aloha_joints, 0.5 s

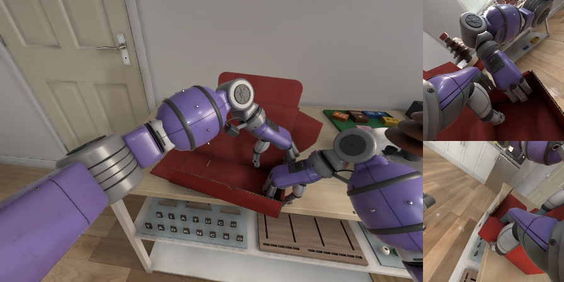R joints 72 28 -23 93 73 -95 -51, 520 -126 778, -2 3 -100, 10 100 2, 6, tips 13 37 123, 21 59 125, 4 57 124, -12 55 122. L joints 107 8 -64 62 90 -70 -48, 591 -102 847, 7 -8 -99, 4 100 -7, 62, tips 15 -8 125, 21 -85 125, 4 -85 125, -12 -86 121. Torso joints 301. Base. Camera 201 12 1198, 80 11 -59, 13 -99 0
[1.870, 0.136, -1.117, 1.086, 1.576, -1.218, -0.832, 0.64, 0.015, -0.008, 0.125, 0.021, -0.085, 0.125, 0.004, -0.085, 0.125, -0.012, -0.086, 0.121, 1.249, 0.482, -0.393, 1.618, 1.280, -1.664, -0.884, 0.06, 0.013, 0.037, 0.123, 0.021, 0.059, 0.125, 0.004, 0.057, 0.124, -0.012, 0.055, 0.122, 0.301, 0.000, 0.000, 0.000]

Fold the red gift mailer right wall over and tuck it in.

[1.903, 0.154, -1.134, 1.132, 1.596, -1.224, -0.793, 0.61, 0.015, -0.008, 0.125, 0.021, -0.084, 0.126, 0.002, -0.080, 0.128, -0.012, -0.086, 0.121, 1.250, 0.484, -0.389, 1.627, 1.283, -1.669, -0.877, 0.00, 0.017, 0.058, 0.115, 0.020, 0.044, 0.119, 0.004, 0.050, 0.121, -0.012, 0.052, 0.121, 0.301, 0.000, 0.000, 0.000]
